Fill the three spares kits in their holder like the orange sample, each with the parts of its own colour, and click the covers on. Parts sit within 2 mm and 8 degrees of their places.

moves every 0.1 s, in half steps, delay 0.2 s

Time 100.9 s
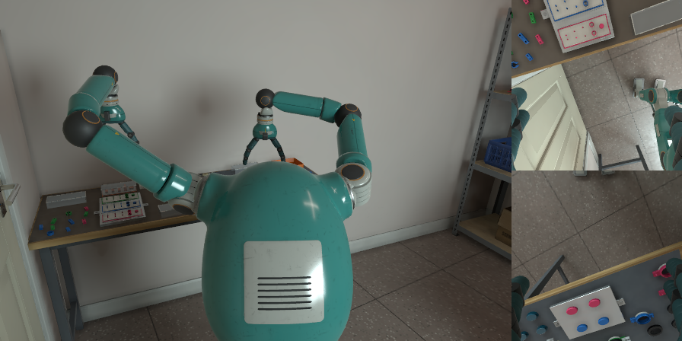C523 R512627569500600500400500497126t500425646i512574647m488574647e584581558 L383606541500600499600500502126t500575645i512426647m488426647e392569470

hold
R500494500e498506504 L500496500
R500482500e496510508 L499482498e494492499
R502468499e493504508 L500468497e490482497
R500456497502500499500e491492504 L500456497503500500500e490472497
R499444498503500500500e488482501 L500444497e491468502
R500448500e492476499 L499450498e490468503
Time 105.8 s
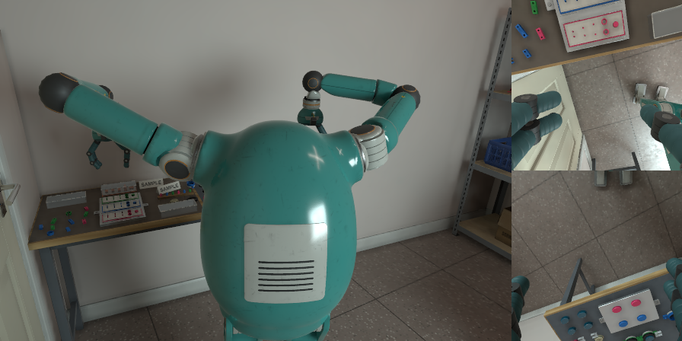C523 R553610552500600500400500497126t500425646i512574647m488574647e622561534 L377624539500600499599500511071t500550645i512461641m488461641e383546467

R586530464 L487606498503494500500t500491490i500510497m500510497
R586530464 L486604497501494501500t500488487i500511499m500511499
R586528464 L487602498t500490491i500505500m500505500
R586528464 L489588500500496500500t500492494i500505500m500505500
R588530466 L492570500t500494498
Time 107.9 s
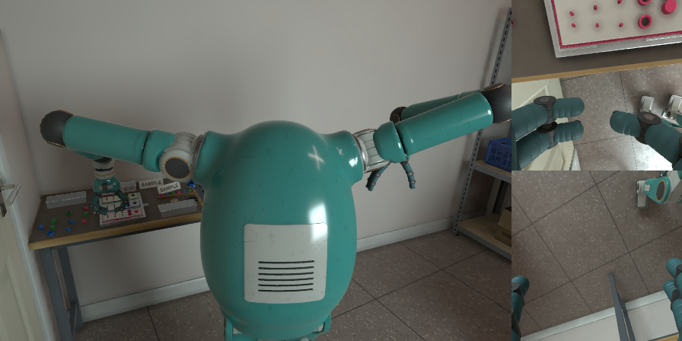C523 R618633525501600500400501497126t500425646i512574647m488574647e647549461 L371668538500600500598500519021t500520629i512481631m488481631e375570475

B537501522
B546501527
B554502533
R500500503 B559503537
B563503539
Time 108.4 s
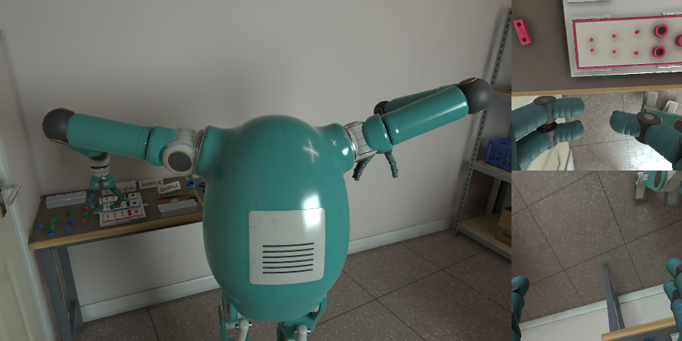C523 R612633551501600500401501489126t500425646i512574647m488574647e645549486 L364668545500600500596500527021t500520629i512481631m488481631e374570481

B565503540
B565503540
B564503540
B560502537
B555502534
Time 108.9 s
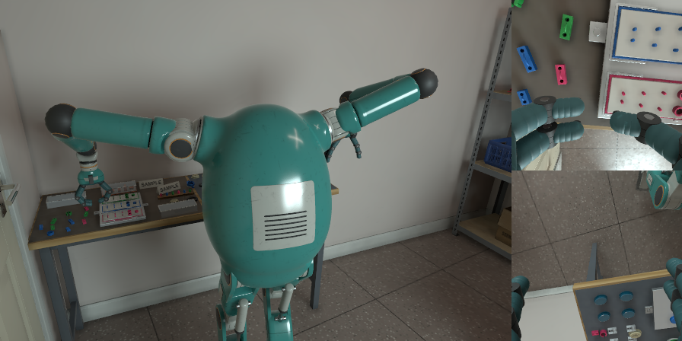C523 R592633601501600500403501474126t500425646i512574647m488574647e636549539 L349668556500600500591500541021t500520629i512481631m488481631e368570494

B548502530
B540501525
B531501519
B521501513
B510500506
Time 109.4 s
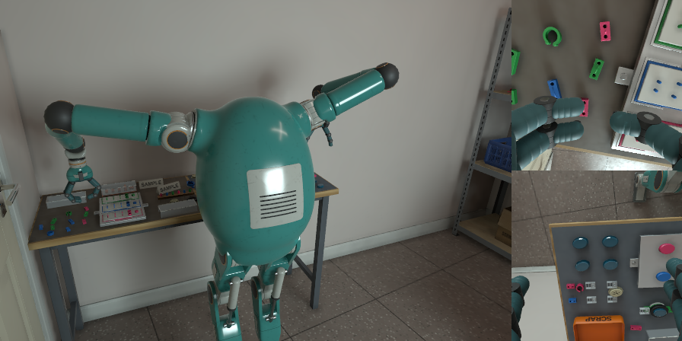C523 R573633636501600499407501463126t500425646i512574647m488574647e623549583 L336669563500600500586500552021t500520629i512481631m488481631e362570505

hold
hold
hold
hold
hold
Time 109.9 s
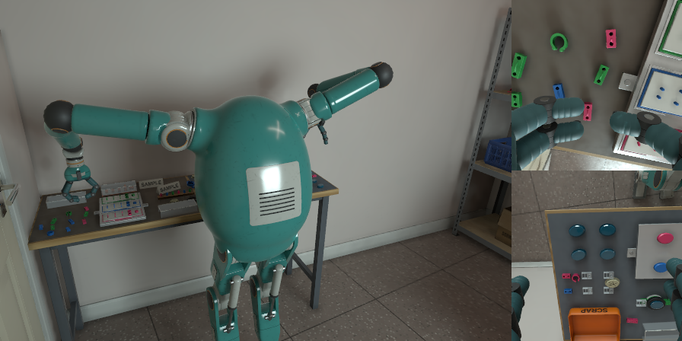C523 R570633640501600500408501462126t500425646i512574647m488574647e619549591 L335668564500600500585500553021t500520629i512481631m488481631e361571507

hold
hold
E500504
E500524
E500554
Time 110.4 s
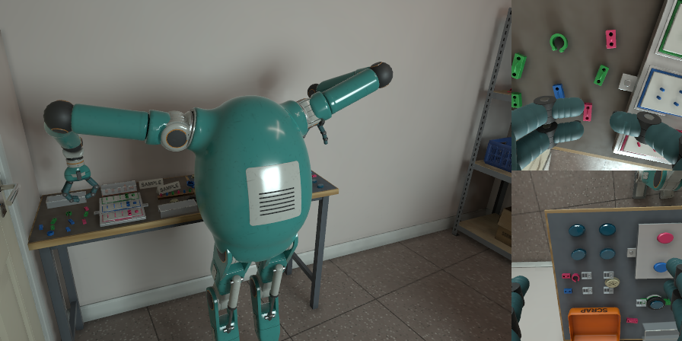C523 R570633640501600500408501462126t500425646i512574647m488574647e619549590 L335668564500600500585500553021t500520629i512481631m488481631e361571507

E500585
E500601
E500597
E500572
hold
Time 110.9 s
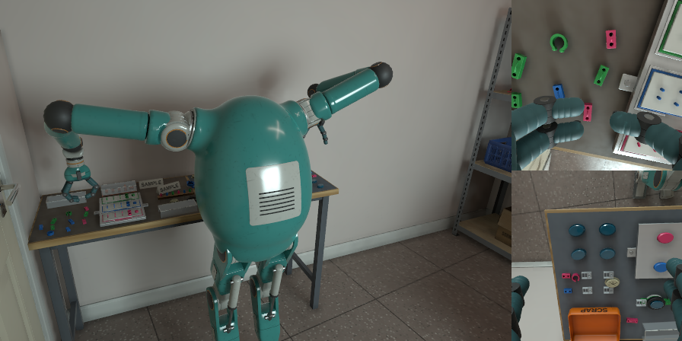C523 R570633640501600500408501462126t500425646i512574647m488574647e619549591 L335669564500600500585500553021t500520629i512481631m488481631e361571507

hold
hold
hold
hold
hold
hold
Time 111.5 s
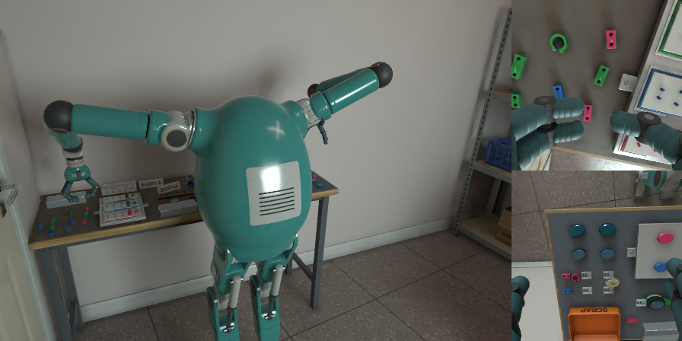C523 R570633640501600500408501462126t500425646i512574647m488574647e619549591 L335669564500600500585500553021t500520629i512481631m488481631e361571507

L484490482500494500500
L468486463500488500500
L457522452500482500500
L457564452499476498500
L471574471501480497500
L488554492
